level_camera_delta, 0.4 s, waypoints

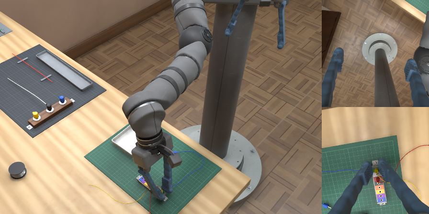R 13 849 558, 19 96 -21, -68 -3 -73, 13. L 253 566 849, 0 100 0, -92 0 40, 124. Camera 879, 1 70 72, 100 -1 0

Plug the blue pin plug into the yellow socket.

R500460510498496509500 L500500500
